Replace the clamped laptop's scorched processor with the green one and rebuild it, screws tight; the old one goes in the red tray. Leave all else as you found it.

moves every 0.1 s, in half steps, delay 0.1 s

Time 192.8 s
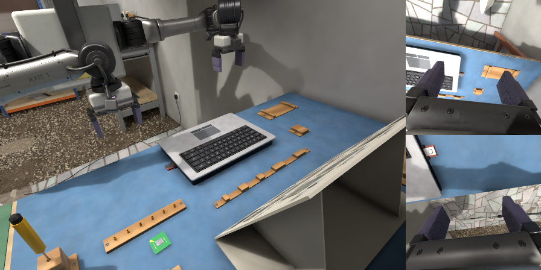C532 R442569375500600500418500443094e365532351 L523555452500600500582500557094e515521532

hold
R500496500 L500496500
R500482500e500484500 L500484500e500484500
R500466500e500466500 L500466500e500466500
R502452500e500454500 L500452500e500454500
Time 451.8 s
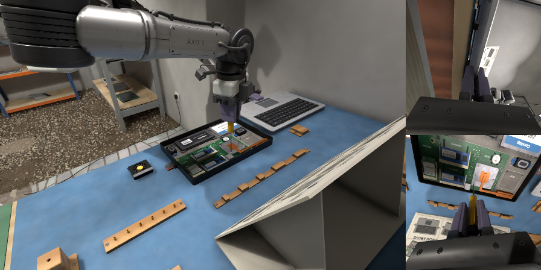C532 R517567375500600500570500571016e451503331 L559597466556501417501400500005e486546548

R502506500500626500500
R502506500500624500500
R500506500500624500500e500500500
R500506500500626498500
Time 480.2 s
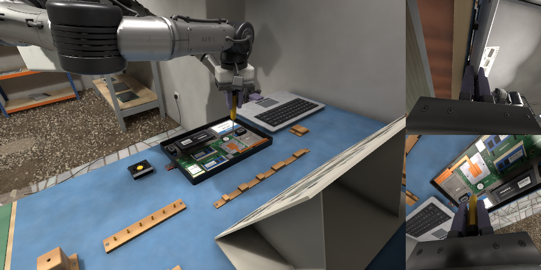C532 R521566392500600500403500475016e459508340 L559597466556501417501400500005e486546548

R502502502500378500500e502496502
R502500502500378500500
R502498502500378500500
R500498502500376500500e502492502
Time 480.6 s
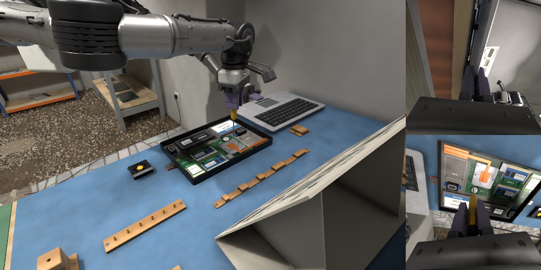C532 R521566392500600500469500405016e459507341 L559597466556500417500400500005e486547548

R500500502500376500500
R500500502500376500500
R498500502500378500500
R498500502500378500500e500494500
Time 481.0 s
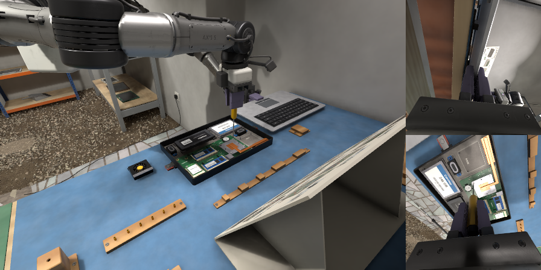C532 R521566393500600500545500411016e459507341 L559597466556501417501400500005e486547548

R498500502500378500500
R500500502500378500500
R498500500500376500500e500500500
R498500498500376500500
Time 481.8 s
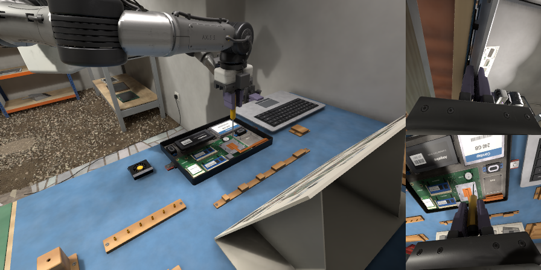C532 R521566393500600500578500563016e459506341 L559597466556500417500400500005e486547548

R500500496500376500500
R502500498500386498500
R500508498500428500500
R500512500500480500500
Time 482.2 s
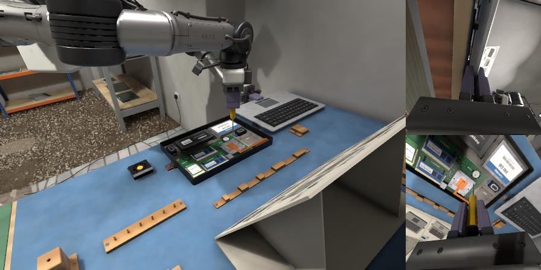C532 R520566392500600500501500600016e459506341 L559597466556501417501400500005e486547548

R500510502500544500500e502502504
R500506502500594500500e502500504
R500506502500620500500
R502506502500624500500e502504502
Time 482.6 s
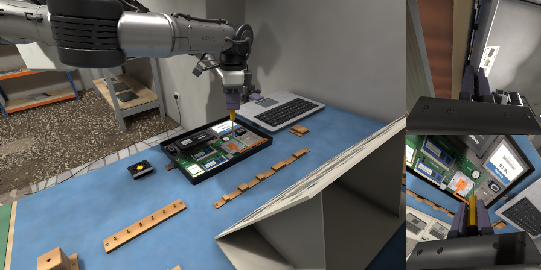C532 R520567392500600500522500597016e459506341 L559596466556501417501400499005e486546547

R502506502500624498500
R502506500500626498500
R502506500500626498500e500502500
R502506500500626500500
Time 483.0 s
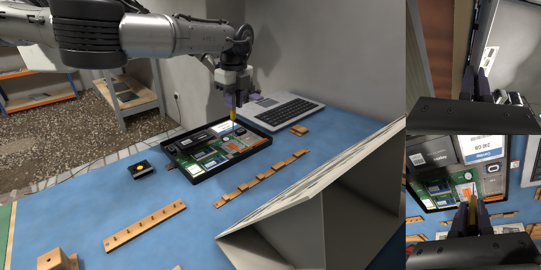C532 R521567393500600500590500544016e459507341 L559597466556501417501400500005e486547548

R502506500500624498500
R500506500500624498500e498504498
R500506498500626498500
R500506498500626500500
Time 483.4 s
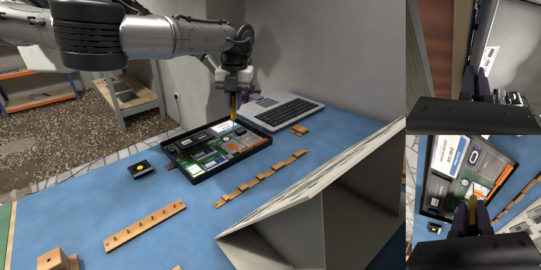C532 R521567393500600500591500458016e459507341 L559597466556501417501400500005e486546548

R500506498500626500500e500504500
R500506498500626500500
R500506498500624500500
R500506498500624500500e500504500
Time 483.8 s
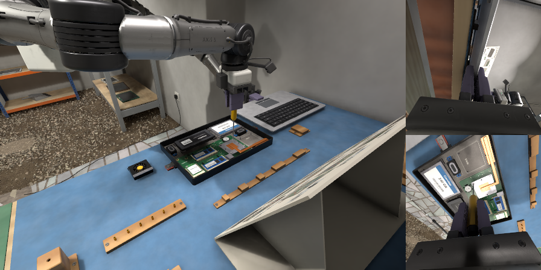C532 R521567392500600500523500403016e459508341 L559597466556501417501400500005e486546548

R498506498500626500500
R498506498500626500500
R498506500500624500500e498506498
R498506500500624500500
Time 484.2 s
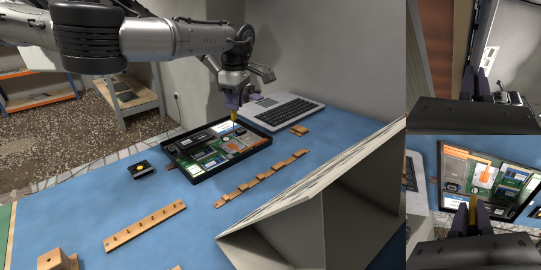C532 R521567392500600500439500421016e459509341 L559597466556501417501400500005e486546548

R498506500500626498500
R496506500500618498500e498506498
R498506500500576498500
R500506500500530500500
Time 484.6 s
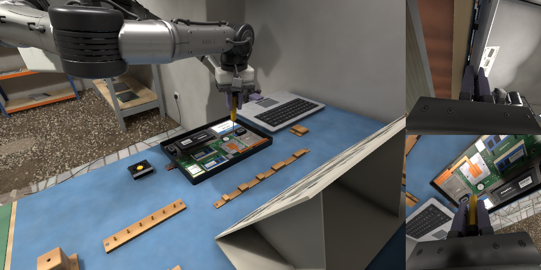C532 R521567392500600500400500496016e459509340 L559597466556501417501400500005e486546548

hold
hold
R498500500
R498494500500494498500
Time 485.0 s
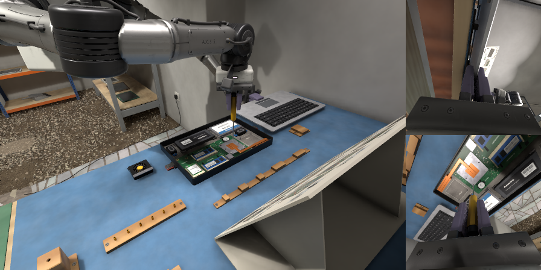C532 R521567392500600500400500509016e459509341 L559597466556501417501400500005e486546547

R500492500500452500500
R504494500500406500500e502494502
R504500500500382500500
R502500502500378500500e502494502
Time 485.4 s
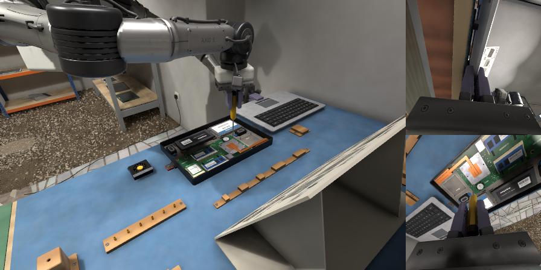C532 R521566392500600500403500475016e459509340 L559597466556501417501400500005e486546547

R500500502500378500500
R502500502500378500500
R502500502498376500500e504492504
R500500502498376500500
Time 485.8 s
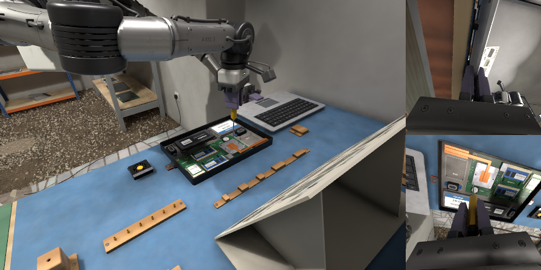C532 R521566392500600500458500409016e459508341 L559597466556501417501400500005e486546547

R500498502500378500500
R500500502500378502500e502496504
R500500502500378500500
R500500502500376500500
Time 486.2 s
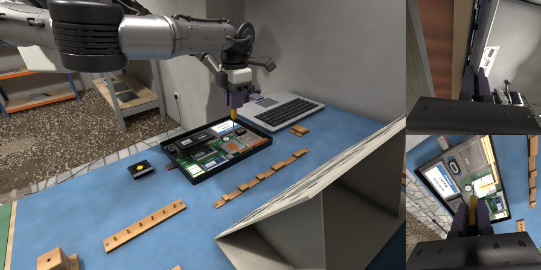C532 R521566392500600500544500410016e459507341 L559597466556501417501400500005e486546548

R498502500500376500500e500500498
R498500502500378500500
R498498500500378500500e500496500
R498498500500376500500
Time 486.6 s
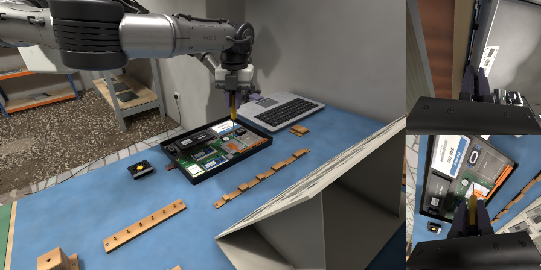C532 R521566393500600500598500479016e459507341 L559597466556500417500400500005e486547548

R498500498500376500500
R498502498500378500500e500494498
R498498498500378498500
R500500498500376500500
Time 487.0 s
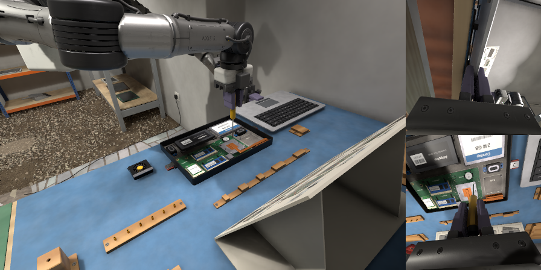C532 R521566393500600500570500571016e459506341 L559597466556500417500400500005e486547548

R500498498500376500500
R500500500500386500500e500496500
R500506500500428500500
R500512500500480500500
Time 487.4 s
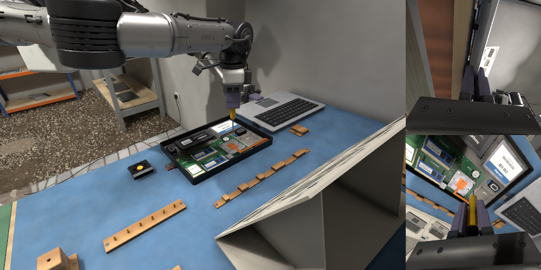C532 R520566392500600500501500600016e459506340 L559597466556501417501400500005e486546548

R500512500500544500500
R500506502500594500500
R500506502500620500500e500502500
R500506502500624500500
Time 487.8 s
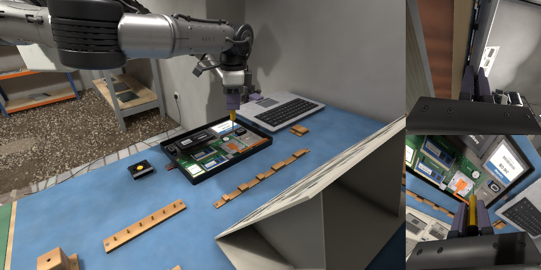C532 R521567392500600500522500597016e459507341 L559597466556501417501400500005e486546548

R502506502500624498500
R502506500500624498500e500502500
R502506500500626498500
R502506500500626500500
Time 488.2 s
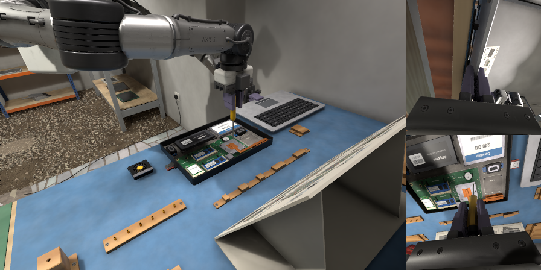C532 R521567393500600500590500544016e459507341 L559597466556501417501400500005e486547548

R502506500500626500500
R500506500500626498500e498502498
R500506498500624498500
R500506498500624500500
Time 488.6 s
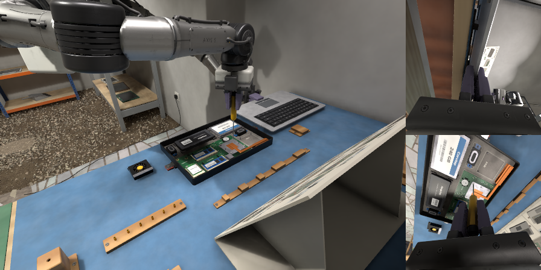C532 R521567393500600500590500457016e459508341 L559597466556501417501400500005e486547548

R502506498500626500500e498508500
R500506498500626500500
R500506498500624500500e498502498
R498506498500624500500
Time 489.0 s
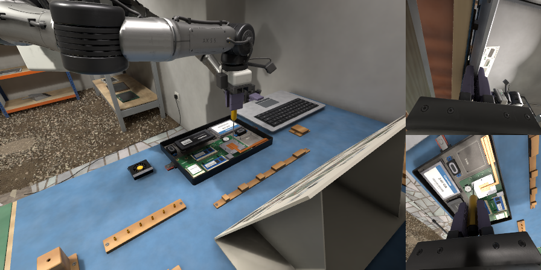C532 R521567392500600500512500401016e459509341 L559597466556501417501400500005e486546547

R498506498500626500500
R498506498500626498500e498508498
R498506498500626500500
R498506500500624500500e498504498
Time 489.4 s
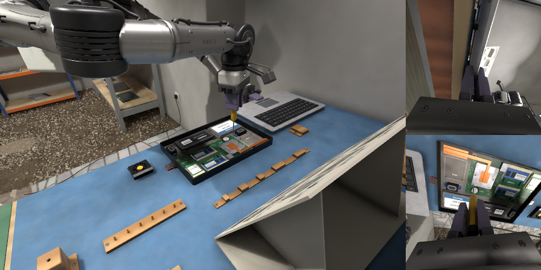C532 R521567392500600500430500428016e459510341 L559597466556501417501400499005e486546548

R498506500500624500500
R498506500500616498500
R498506500500576498500
Re498500498
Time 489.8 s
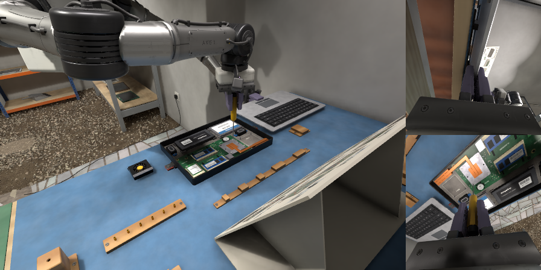C532 R521567392500600500400500496016e459511341 L559597466556501417501400500005e486546548

hold
R500506500500502500500
hold
hold
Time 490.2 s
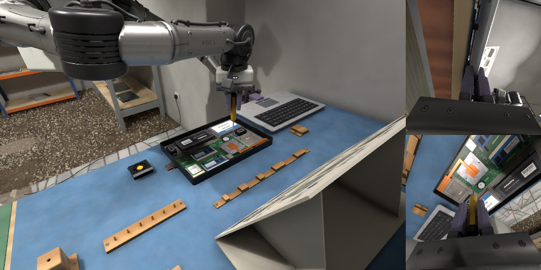C532 R521567392499600500400499509016e459510341 L559597466556501417501400500005e486546548

R498500500
R498494500500494498500
R500492500500452500500
R502496500500406500500e502494502
R504500500500382500500
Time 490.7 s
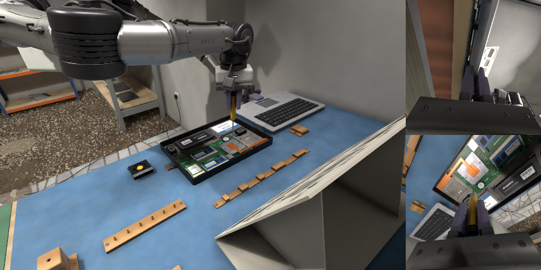C532 R521566392500600500401500486016e458510340 L559597466556501417501400500005e486546547

R502500502500378500500
R502500502500376500500e502494502
R502500502500376500500
R502498502500378500500
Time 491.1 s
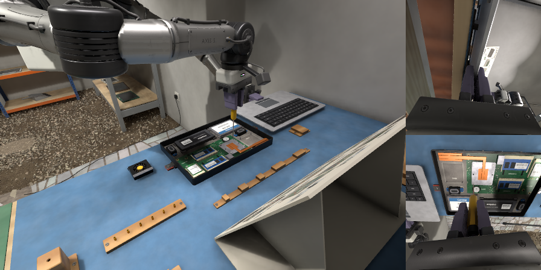C532 R521566392500600500449500414016e459509341 L559597466556501417501400500005e486546547

R500500502500378500500e502496502
R500500502500378500500
R500500502500376500500
R498500502498376500500e502496502
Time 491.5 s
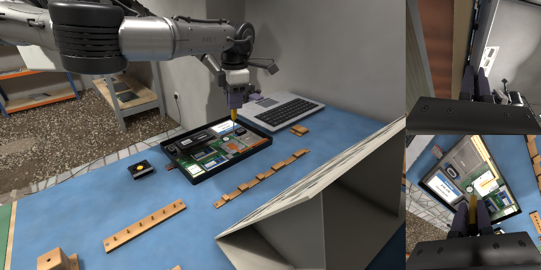C532 R521566392500600500524500403016e459508341 L559597466556501417501400500005e486546547

R498500502498378500500
R498498502500378500500e500494500
R498500500500378500500
R498500500500376500500e500496498
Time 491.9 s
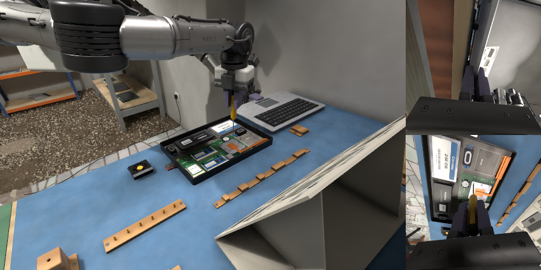C532 R521566393500600500591500458016e459508341 L559597466556501417501400500005e486546547

R498500500500376500500
R500498500500376500500e500496500
R500498498500378500500
R500502498500378500500e500496500
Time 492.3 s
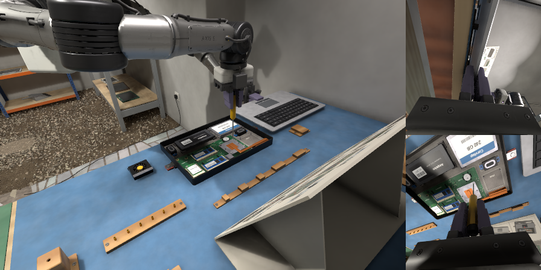C532 R521566393500600500590500545016e459507341 L559597466556501417501400500005e486546548

R498502498500378500500
R500498498500376500500
R500500498500384500500e500498498
R500506498500428500500
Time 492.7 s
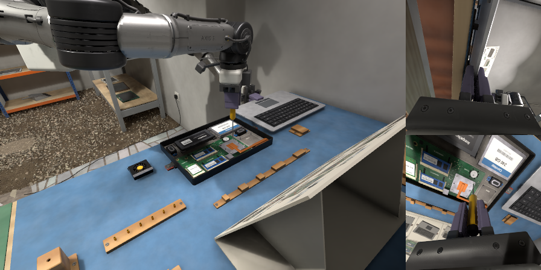C532 R520566392500600500521500598016e459507341 L559597466556501417501400500005e486546547

R500512500500480500500
R500510500500544500500
R500510502500594500500e500506502
R500510502500620498500e500504500
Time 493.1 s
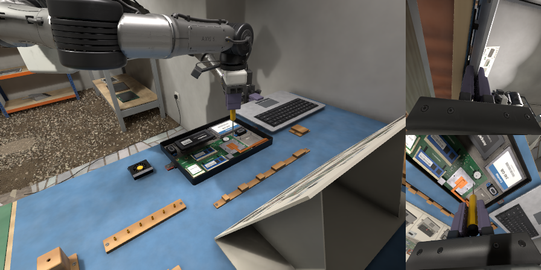C532 R521567392500600500502500600016e459507341 L559597466556501417501400500005e486547548

R500510502500626498500e500500500
R502510502500626500500
R502510500500626500500
R502510500500626498500
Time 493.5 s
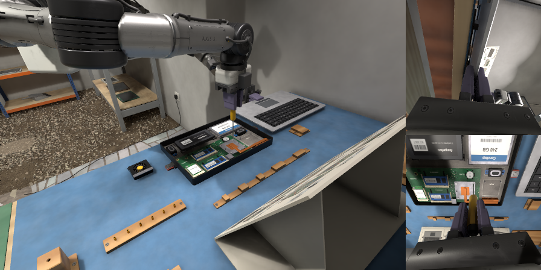C532 R521567393500600500578501563016e459507341 L559597466556501417501400500005e486547548

R500510500500626498500e498504498
R500510500500624498500
R500510500500624500500
R500510500500626500500
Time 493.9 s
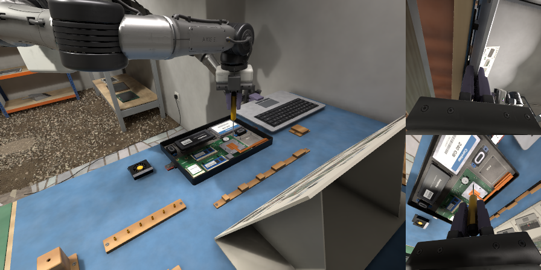C532 R521567393500600500598500478016e459508341 L559597466556501417501400500005e486547548

R500510500500626500500e498508500
R500510498500626500500e500502500
R500510498500626500500
R500510498500626500500
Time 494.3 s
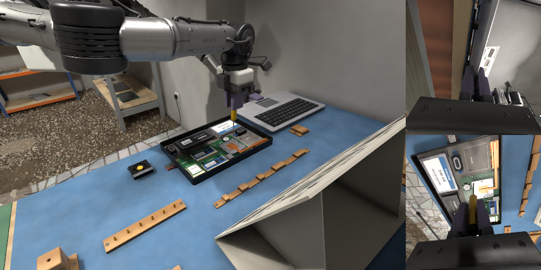C532 R521567392499600500534500406016e459509341 L560597466556500417500400500005e486547548

R498510498500624498500
R498510498500624498500e498506498
R498510500500626500500e498502498
R498510500500626500500
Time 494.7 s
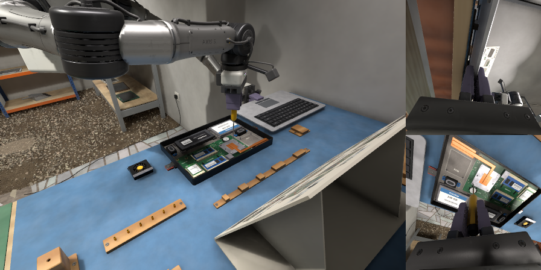C532 R521567392500600500458500409016e459510341 L559597466556501417501400500005e486547548

R498510500500626500500
R496510500500626498500
R498510500500616498500e498504498
R498510500500576500500e500500500
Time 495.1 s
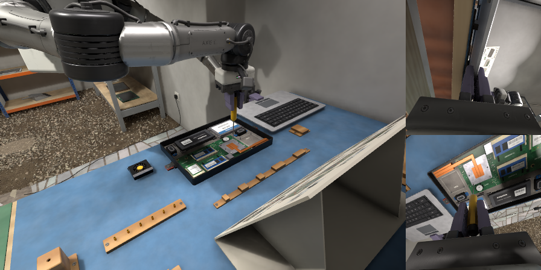C532 R521567392500600500403500477016e459511340 L559597466556501417501400500005e486547548

Re498506500
hold
hold
R498502500
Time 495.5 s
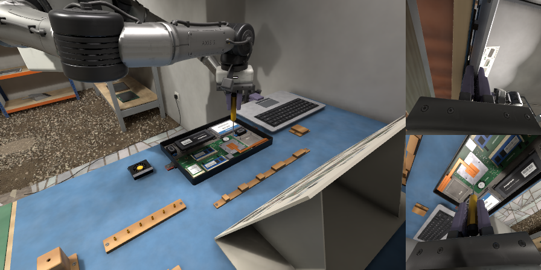C532 R521567392500600500400500509016e458511341 L560597466556501417501400499005e486546548

R498494500500494498500
R500492500500452500500
R502494500500406500500
R504500500500382500500e504494504
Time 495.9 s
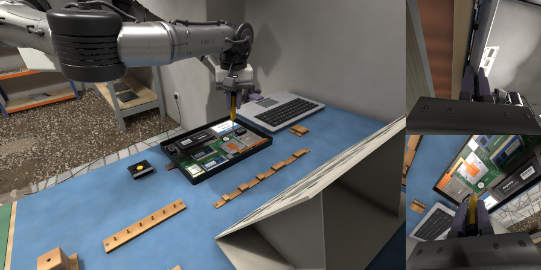C532 R521566392500600500400500495016e458511340 L559597466556501417501400500005e486546548

R502500502500378500500
R502500502500378500500
R502500502500378500500e502492502
R502500502500376500500
